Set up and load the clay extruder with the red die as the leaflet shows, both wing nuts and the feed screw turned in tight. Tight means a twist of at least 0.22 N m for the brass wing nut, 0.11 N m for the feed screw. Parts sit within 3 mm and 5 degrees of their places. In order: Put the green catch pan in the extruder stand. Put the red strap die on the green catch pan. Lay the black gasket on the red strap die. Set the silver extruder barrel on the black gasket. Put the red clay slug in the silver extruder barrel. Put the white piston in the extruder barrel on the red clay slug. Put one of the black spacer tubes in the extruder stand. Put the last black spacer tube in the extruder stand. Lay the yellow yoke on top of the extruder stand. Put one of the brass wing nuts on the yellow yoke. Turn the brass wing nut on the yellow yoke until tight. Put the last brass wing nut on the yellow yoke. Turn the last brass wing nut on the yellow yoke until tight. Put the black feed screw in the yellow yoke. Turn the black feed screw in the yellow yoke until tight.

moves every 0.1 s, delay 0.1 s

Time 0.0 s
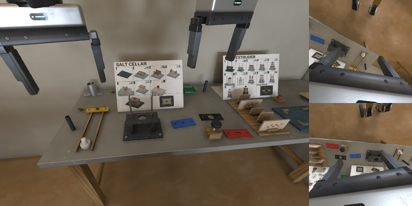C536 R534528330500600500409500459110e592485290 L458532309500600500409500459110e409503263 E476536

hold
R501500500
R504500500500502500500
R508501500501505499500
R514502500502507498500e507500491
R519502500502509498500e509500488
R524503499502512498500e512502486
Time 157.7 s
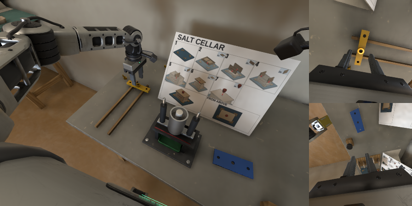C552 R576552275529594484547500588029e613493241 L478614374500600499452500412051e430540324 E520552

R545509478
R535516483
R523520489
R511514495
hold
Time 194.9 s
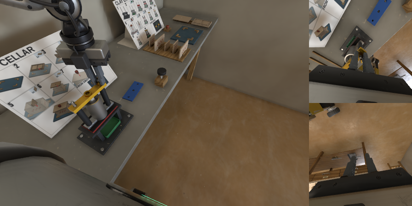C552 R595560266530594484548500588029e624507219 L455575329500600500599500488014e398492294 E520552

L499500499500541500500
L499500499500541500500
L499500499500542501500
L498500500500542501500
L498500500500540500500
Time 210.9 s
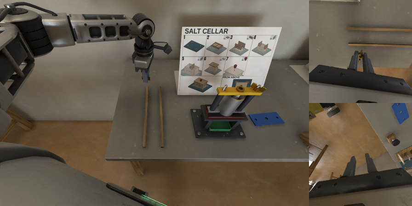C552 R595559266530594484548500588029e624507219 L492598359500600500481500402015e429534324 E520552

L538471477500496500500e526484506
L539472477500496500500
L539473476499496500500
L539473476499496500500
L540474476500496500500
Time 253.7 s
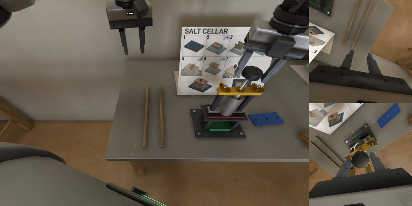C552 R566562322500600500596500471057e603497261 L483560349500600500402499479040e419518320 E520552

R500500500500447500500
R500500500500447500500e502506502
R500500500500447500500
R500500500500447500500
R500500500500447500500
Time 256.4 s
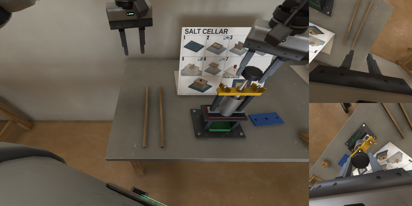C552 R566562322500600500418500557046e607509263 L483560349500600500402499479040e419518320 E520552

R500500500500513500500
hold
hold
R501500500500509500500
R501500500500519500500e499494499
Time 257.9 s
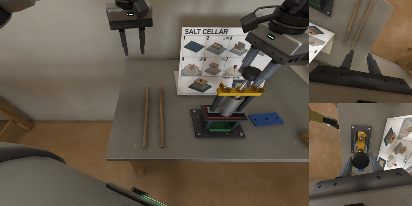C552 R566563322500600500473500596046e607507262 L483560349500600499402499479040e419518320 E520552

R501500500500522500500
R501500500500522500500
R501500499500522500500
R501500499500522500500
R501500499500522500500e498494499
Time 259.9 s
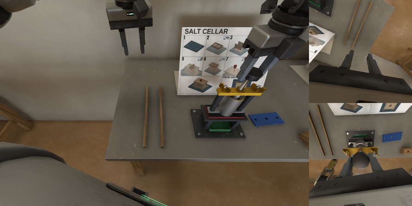C552 R566563322500600500599500515046e604500261 L483560349500600499402499479040e419518320 E520552

R500499499500522500500
R500499499500522500500
R500499499500521500500e497493499
R500499499500521500500
R500499499500522500500
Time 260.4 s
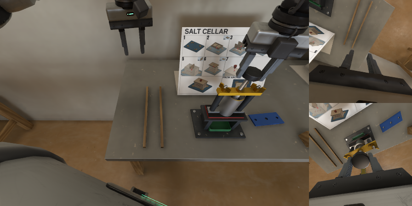C552 R566563322500600500596500474046e603498261 L483560349500600499402499479040e419518320 E520552

R500499499500522500500
R499499499500522500500
R499499499500522500500
R499499499500522500500
R499499499500522500500
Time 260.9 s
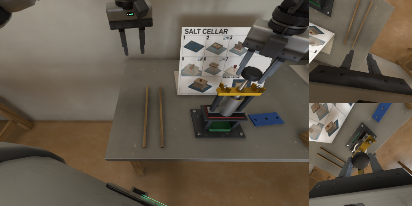C552 R566563322500600500577500436046e602496261 L483560349500600499402499479040e419518320 E520552

R499499499500521500500
R499499499500521500500
R499499499500522500500
R499499499500522500500e496493499
R499499499500522500500
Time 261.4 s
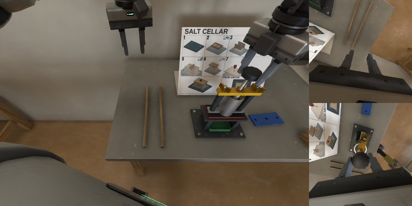C552 R566563322500600500543500410046e601494261 L483560349500600499402499479040e419518320 E520552

R499499499500522500500
R499499499500521500500
R499499499500521500500
R499499499500522500500
R499499499500521500500
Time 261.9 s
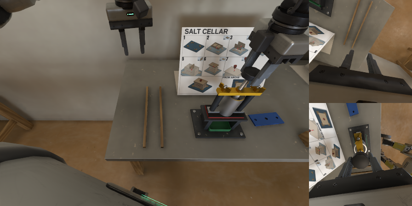C552 R566563322500600500503500400046e600492260 L483560349500600499402499479040e419518320 E520552

R499499500500512500500
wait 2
R499499500500500500500
hold
R499499499500505500500
R499499499500515500500
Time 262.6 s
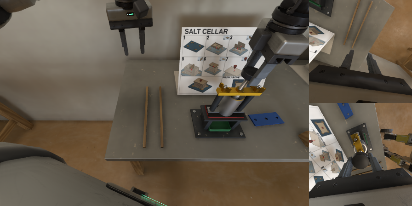C552 R566563322500600500487500401046e599491260 L483560349500600499402499479040e419518320 E520552

R499499500500521500500
R499499500500522500500
R499499500501517500500
R499499500501508500500
R499499500500502500500
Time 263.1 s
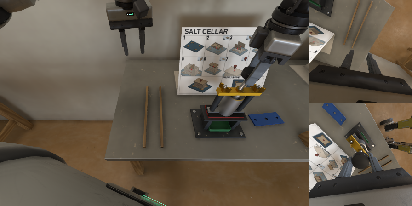C552 R566563322500600500456500410046e598489260 L483560349500600499402499479040e419518320 E520552

hold
hold
R499499500500500500514
R499499500501500500511
hold
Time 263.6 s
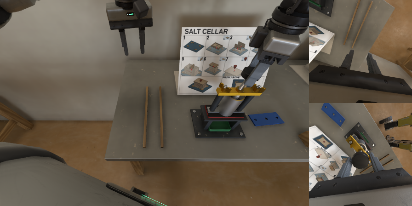C552 R566563322500600500454500411060e597489260 L483560349500600499402499479040e419518320 E520552

hold
R501500500499488500500e500500500
R500500500499466500500
R500501500500451500500
R501501500500448500500
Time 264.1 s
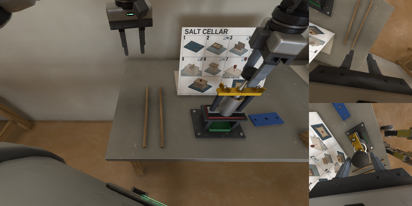C552 R566563322500600500486500401057e598490260 L483560349500600500402500479040e419518320 E520552

R500500500500447500500
R500500500500447500500
R500500500500447500500e505508500
R500500500500447500500
R500500500500447500500
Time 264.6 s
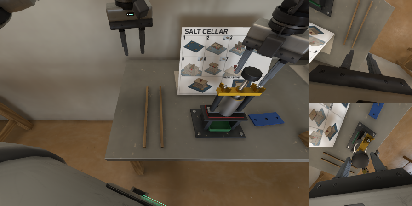C552 R566562322500600500577500436057e602495261 L483560349500600499402499479040e419518320 E520552

R500500500500447500500
R500500500500447500500
R500500500500447500500e503507501
R500501500500447500500
R500500500500447500500
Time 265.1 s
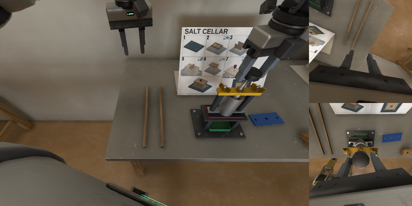C552 R566562322500600500595500532057e604501262 L483560349500600500402499479040e419518320 E520552

R500500500500447500500
R500500500500447500500e502504500
R500500500500447500500
R500500500500447500500
R500500500500447500500
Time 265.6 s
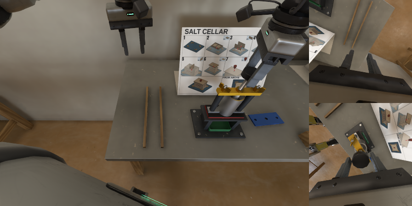C552 R566563322500600500523500597057e606504262 L483560349500600500402499479040e419518320 E520552

R500500500500447500500
R500500500500447500500e501505501
R500500500500447500500
R500500500500447500500
R500501500500447500500
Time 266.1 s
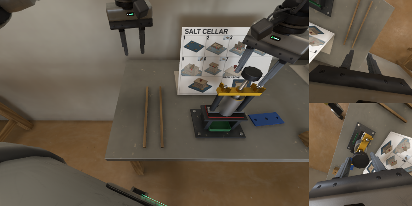C552 R566562322500600500429500570057e607508263 L483560349500600499402499479040e419518320 E520552

R500501500500459500500e500502501
R500500500500481500500
hold
hold
R500500500500500500493
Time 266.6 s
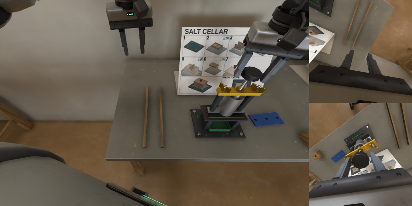C552 R566563322500600500405500530057e607510263 L483560349500600500402499479040e419518320 E520552

hold
R500500500500500500493
hold
R500500500500500500493
hold
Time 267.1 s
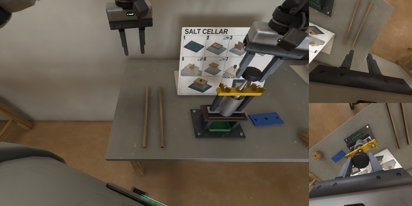C552 R566563322500600500405500530047e607510263 L483560349500600499402499479040e419518320 E520552

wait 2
R500500500500510500500
R500500500500519500500
R500500500500522500500
R500500500500521500500
R500500500500513500500
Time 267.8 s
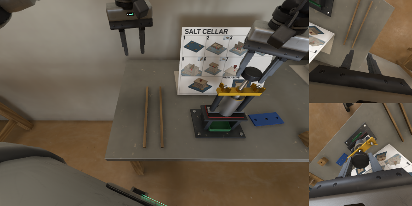C552 R566563322500600500414500551047e607509263 L483560349500600500402499479040e419518320 E520552

hold
R500500500500501500500
hold
hold
R500500500500509500500
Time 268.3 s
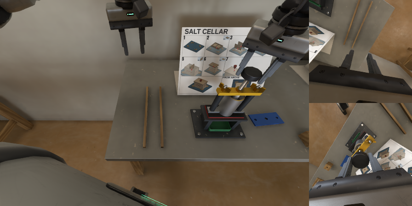C552 R566563322500600500421500561047e607509263 L483560349500600500402499479040e419518320 E520552

R500500500500519500500
R500500500500523500500
R500500500500523500500
R500500500500522500500e498493499
R500500500500522500500
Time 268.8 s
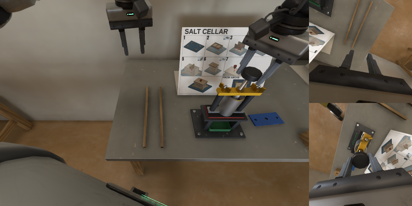C552 R566563322500600500444500583047e607509263 L483560349500600500402499479040e419518320 E520552

R500499500500523500500
R500499500500523500500
R500499500500522500500
R500499500500522500500
R500499499500523500500
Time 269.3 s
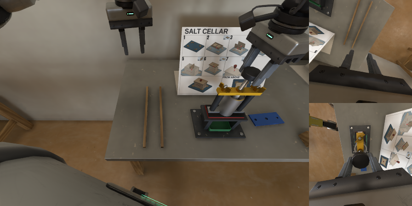C552 R566563322500600500484500599047e606506262 L483560349500600499402499479040e419518320 E520552

R500499499500523500500
R500499499500522500500
R500499499500522500500
R500499499500523500500
R500499499500523500500
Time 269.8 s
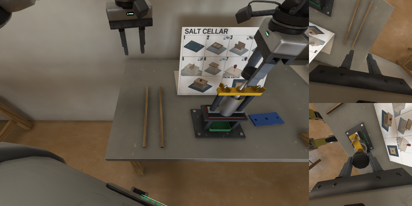C552 R566563322500600500527500596047e606505262 L483560349500600499402499479040e419518320 E520552

R500499499500522500500
R500499499500522500500e498494499
R500499499500517500500
R500499499500511500500
R500499499499509500500
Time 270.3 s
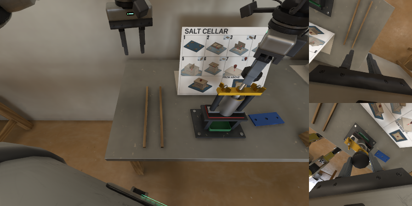C552 R566563322500600501561499579047e605503262 L483560349500600499402499479040e419518320 E520552

R500500500500497500500
hold
hold
hold
hold
R500500500500509500500
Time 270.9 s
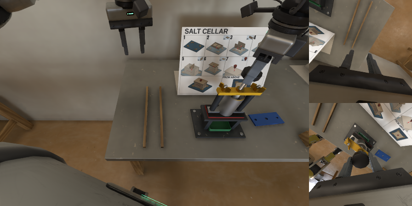C552 R566563322500600500562500578046e605503262 L483560349500600500402499479040e419518320 E520552

R500500500500519500500
R500500500500523500500
R500500500500523500504
R500500500500515500500
R500500500500506500500
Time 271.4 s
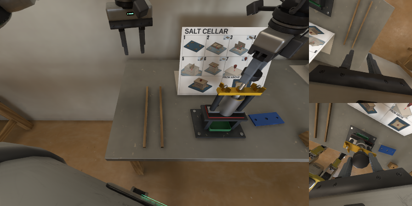C552 R566563322500600500582500557047e605502262 L483560349500600499402499479040e419518320 E520552

hold
hold
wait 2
R500500499500501500518
hold
hold
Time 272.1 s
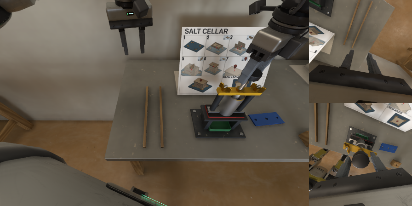C552 R566563322500600500585500553065e605502262 L483560349500600499402499479040e419518320 E520552

hold
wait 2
R500486500
R501472499
R507466492
R516468483e509486479
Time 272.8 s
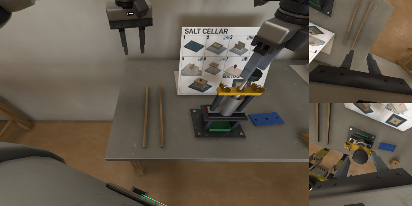C552 R566556322500600501585500553065e605500261 L483560349500600499402499479040e419518320 E520552

R524477474
R529488468
R532497465
R533502465
R533506466
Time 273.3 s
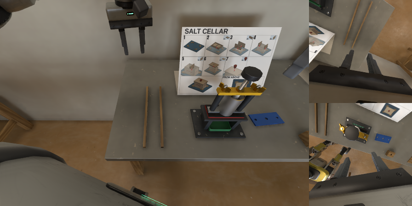C552 R580546308500600501585500553065e615498244 L483560349500600499402500479040e419518320 E520552

R531510466
R529517468e515517462
R526522472e512518464
R519523480
R511522488
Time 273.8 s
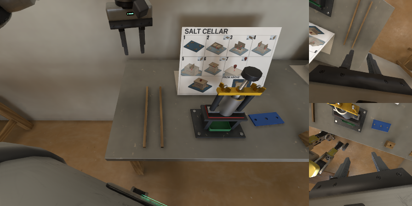C552 R596553290500600501585500553065e624507223 L483560349500600499402500479040e419518320 E520552

R504514495
R501505499
hold
hold
hold
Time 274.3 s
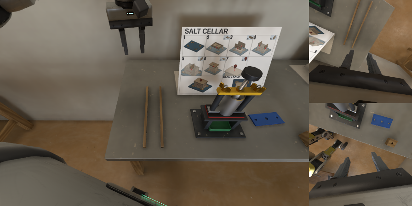C552 R599560286500600501585500553065e625511219 L483559349500600500402499479040e419518320 E520552

hold
hold
hold
hold
hold
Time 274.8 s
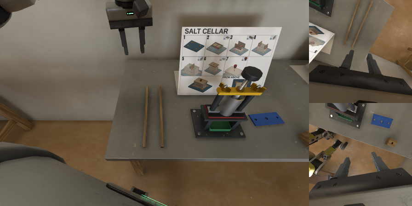C552 R599560287500600500585500553065e625511219 L483559349500600500402499479040e419518320 E520552

hold
hold
hold
hold
hold
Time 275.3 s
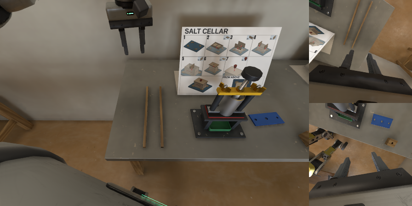C552 R599560287500600500585500553065e625511219 L483559349500600500402499479040e419518320 E520552

done
